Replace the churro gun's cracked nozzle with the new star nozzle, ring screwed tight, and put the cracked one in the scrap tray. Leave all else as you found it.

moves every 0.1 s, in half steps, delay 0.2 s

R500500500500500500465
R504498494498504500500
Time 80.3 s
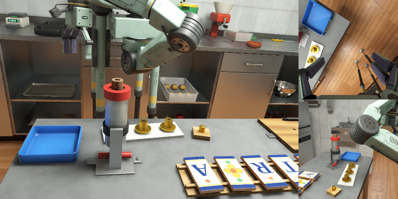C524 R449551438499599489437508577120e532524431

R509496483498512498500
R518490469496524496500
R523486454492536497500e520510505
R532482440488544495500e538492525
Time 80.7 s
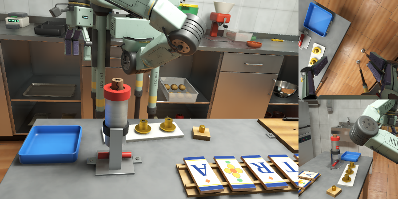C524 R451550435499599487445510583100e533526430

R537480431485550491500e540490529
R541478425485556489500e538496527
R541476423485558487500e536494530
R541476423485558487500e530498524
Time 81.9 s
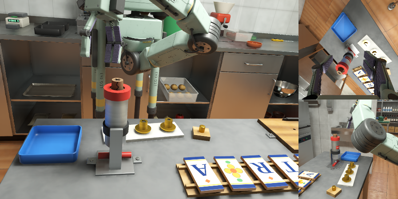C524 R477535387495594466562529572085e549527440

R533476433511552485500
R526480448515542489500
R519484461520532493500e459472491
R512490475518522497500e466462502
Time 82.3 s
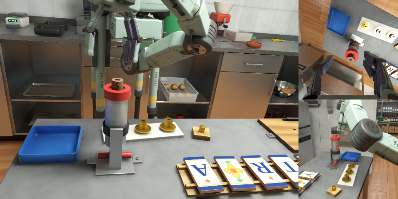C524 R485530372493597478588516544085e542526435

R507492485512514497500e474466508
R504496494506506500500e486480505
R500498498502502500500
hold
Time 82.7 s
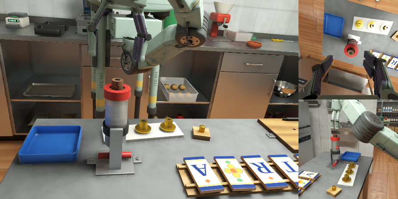C524 R487528369493599487592512537085e536520436

hold
hold
R500502500500502500487
R502512500504514496500
R502526498505530492500e496502496
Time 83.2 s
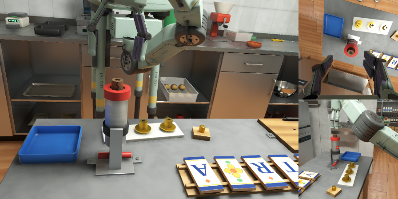C524 R487528369493599487592511537085e536520436

R502546494509554489500e496502496
R506558494513572487500e493508490
R506560494511576489500e497516486
R502554496508568493500e505522488
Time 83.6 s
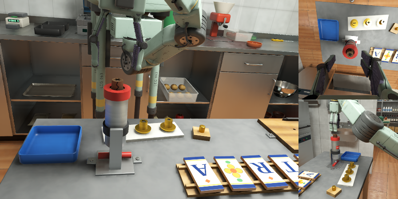C524 R487536369496600494600504508072e535521434

R500538498504552496500
R500524500502534498500
R500510500500516500500
hold
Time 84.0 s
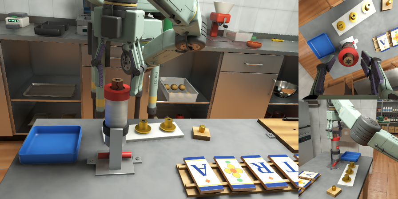C524 R488546368500600500593500464072e536525432

hold
R500500502500498500460
R500500502500492500460
R500500500500474500460
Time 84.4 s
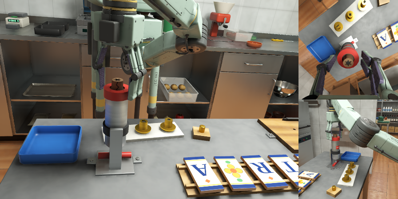C524 R488546368500600500592500460071e537525432

R500500500500454500460
R500500500500426500460
R500500500500404500490
R500500500500396500490
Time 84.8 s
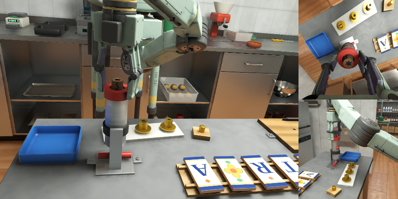C524 R488546368500600500599500485057e537524433

R500500500500394500490
R500500500500392500500
R500500500500394500500
R500500500500392500500e500492506
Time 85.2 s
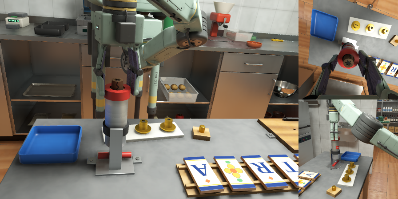C524 R488546368500600500575500566056e536520436

R500500500500394500500
R498500500500394500500e502504500
R498502500498394500500
R498502500498392500500e502504500
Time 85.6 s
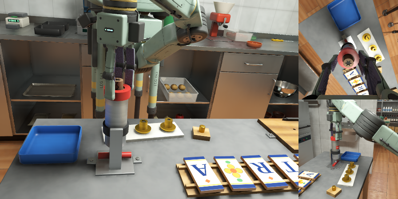C524 R488546368500600500505500600056e536518437

R498502500498394500500e504504500
R498502500498394500500e502500502
R498502500498392500500e504502500
R498502500498392500500
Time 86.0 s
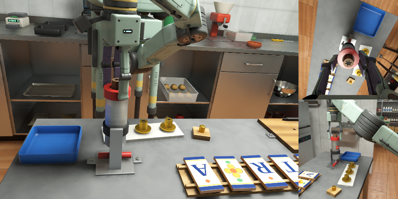C524 R488546368500600500432500573056e536518437

R498502500498392500500e504502500
R498502500500394500500
R498502498500394500500e500502498
R498502498500392500500e500504498
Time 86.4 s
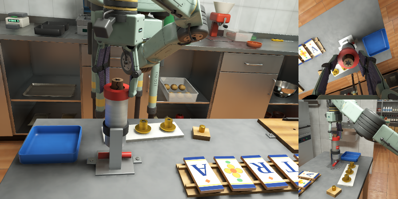C524 R488546368500600500401500512056e536518437

R498502498500394500500e498500500
R498502498500390500500e500502498
R498502498500394500500
R500502498500392500500e500504498
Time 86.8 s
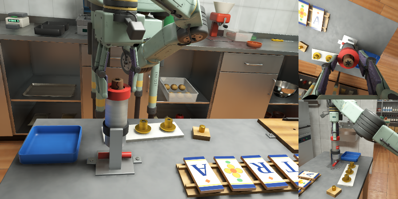C524 R488546368500600500429500430056e536518437

R500502498500394500500
R500502498500394500500e500504498
R500504498500398500500e502506496
R500504498500414500500
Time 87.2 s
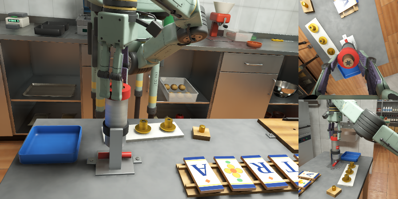C524 R488546368500600500501500400056e536518437

R500504498500438500500
R500504498500468500500
R500504500500490500500
hold
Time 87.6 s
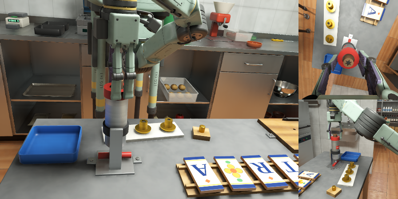C524 R488546368500600500545500411056e536517438

hold
R500500500500500500500
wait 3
R500502500500504500510
R500504500500508500500
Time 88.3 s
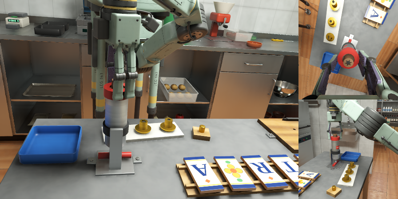C524 R488546368500600500548500412056e536517438

R500502500500526500500
R500500500500548500500
R500500498500572500500
R500500498500594500500
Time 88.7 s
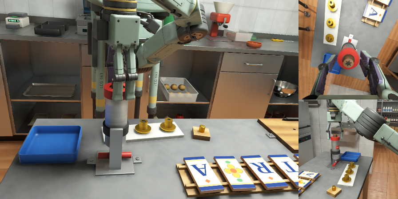C524 R488546368500600500535500406066e536518437

R500500500500606500500
R500500500500606500500
R500502500500604498500
R500500500500608500500
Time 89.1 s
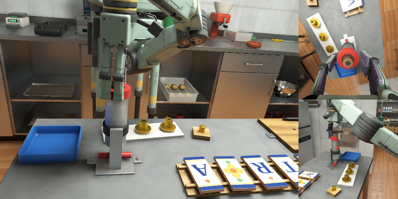C524 R488546368500600500458500409066e537522434

R500500500500606500500
R500500500500606500500
R500500500500606500500e500508496
R500500500500606500500
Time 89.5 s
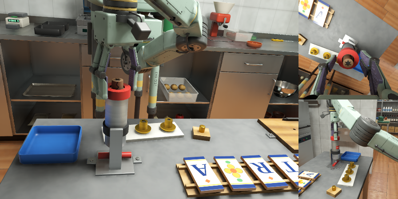C524 R488546368500600500409500458066e537526432

R500500500500604498500e500498502
R500502500500606500500
R500500500500608500500e502498502
R500500500500606500500e500496502
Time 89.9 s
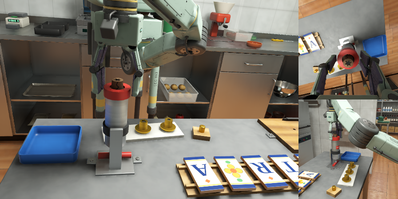C524 R488546368500600500406500535066e537526432

R500500500500606500500e500496502
R500500500500606500500
R500500500500606500500e500500500
R500500500500606500500e500496504
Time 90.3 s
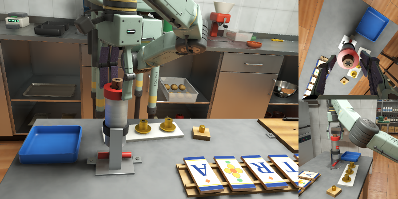C524 R488546368500600500459500591066e537526432

R500500500500606500500
R500500500500606500500e500500500
R500500500500604500500e500496502
R500498500500608500500e500496504
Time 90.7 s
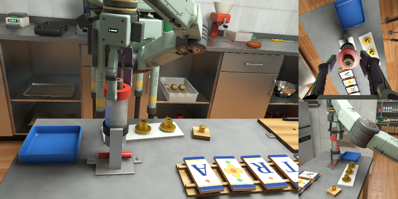C524 R488547368500600500545500589066e537526432

R500500500500606500500
R500500500500606500500e500500500
R500500500500606500500e500496502
R500500500500602500500e500498502
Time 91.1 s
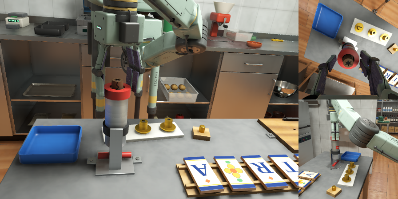C524 R488546368500600500592500539066e537526432

R500502500500582500500
R500500500500560500500e500500500
R500500500500532500500
hold
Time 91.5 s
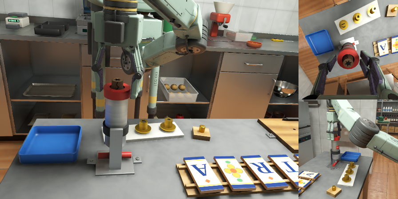C524 R488547368500600500596500473066e537526432

R500500500500502500500
hold
hold
R500500500500498500460
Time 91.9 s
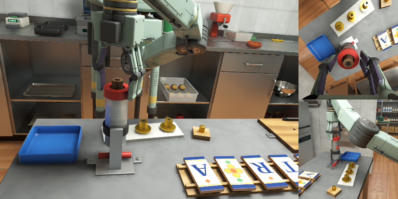C524 R488546368500600500593500464066e537526432

R500498500500492498460
R500498500500474498460
R500498500500454500460
R500500500498426500490
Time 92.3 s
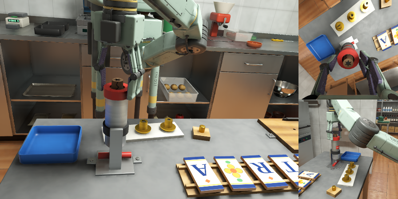C524 R488546368501600500596500472057e537525432

R500500500498404500490
R500500500500396500490
R500500500500394502500
R500500500500394502500
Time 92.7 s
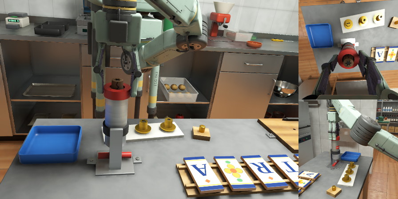C524 R488546368501600500594499535056e537522434

R500500500500394502500e497474516
R500500500500394500500e499486510
R500500500500394500500e500498504
R500500500500394500500
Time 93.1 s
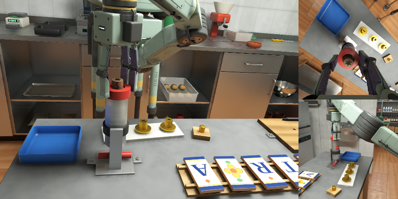C524 R488546368500600501549499587056e536518437

R500500500498392500500e502502500
R500502500498392500500
R500502500500394500500e502504498
R500502500500392500500
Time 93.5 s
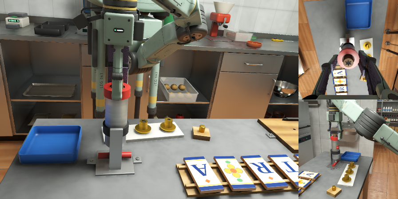C524 R488546368500600501473499596056e536518437

R498502500498392500500e504502500
R498502500500394500500e502504498
R498502500500394500500e502506496
R500502500500396500500e502504498
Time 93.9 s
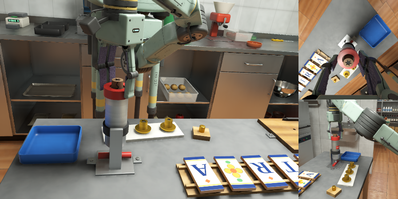C524 R488546368499600500408499539056e536518437

R500502500500392500500e500500500
R498502500500394500500e500504498
R498502500500392500500
R498502500500396500500e500498500
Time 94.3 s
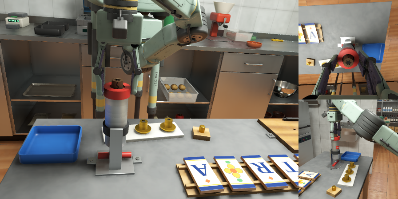C524 R488546368500600500408500461056e536519437

R498502500500396500500e502502498
R498502500500394500500e500498500
R498502500500394500500e500502498
R498502500500394500500
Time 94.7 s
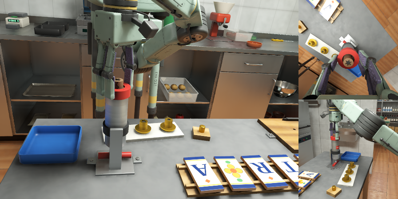C524 R488546368500600500462500407056e536518437

R498502500500398500500
R500504500500414500500e498492506
R500504500500438500500
R500504500500468500500
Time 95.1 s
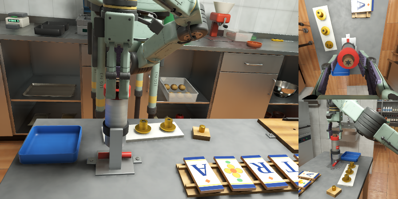C524 R488546368500600500527500404056e536516438

R498504500500490500500
hold
hold
R500500500500500500500
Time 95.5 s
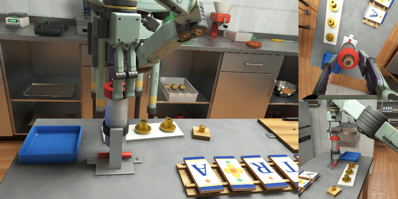C524 R488546368500600500547500412056e535516439

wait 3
R500502500500504500510
R500504500500508500500
R500502498500526500500
R500500498500546500500
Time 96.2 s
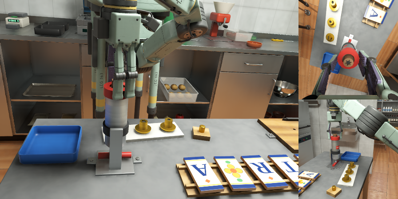C524 R488546368500600500543500409066e535516438

R500500500500572500500e505522486
R500500500500594500500
R500502500500606500500
R498500500500604500500
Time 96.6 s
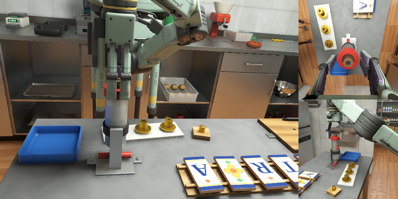C524 R488546368500600500495500400066e536520436

R500500500500604500500
R500500500500606500500
R500500500500606498500
R500500500500604498500
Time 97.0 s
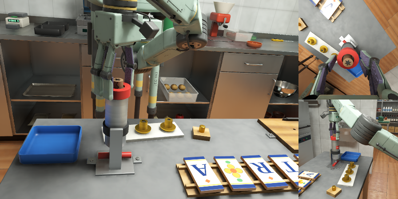C524 R488546368499600500425500434066e537524433

R500500500500604500500e502508496
R500502500500606500500e502502500
R500500500500604500500e500498502
R500500500500604500500
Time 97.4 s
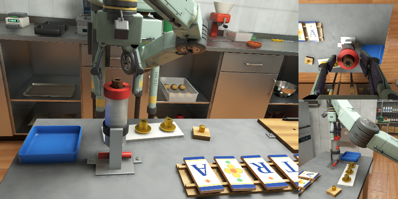C524 R488546368500600500401500516066e537526432

R500500500500606500500e500500500
R500500500500608500500e500496502
R500498500500604500500e498496502
R500500500500604500500e498498500
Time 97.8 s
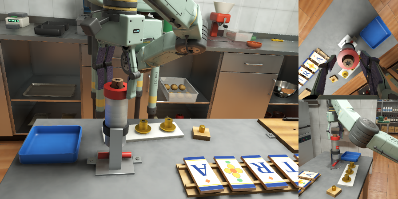C524 R488546368500600500435500576066e537526432

R500502500500606500500
R500500500500604500500e500500500
R500500500500608500500e500496502
R500498500500608500500e500496502
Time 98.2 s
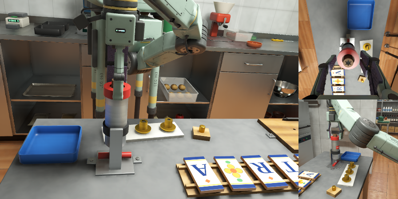C524 R488546368500600500517500599066e537526432

R500500500500604500500e500500500
R500502500500604500500e500500500
R500500500500606500500e500500500
R500500500500606500500e500500500
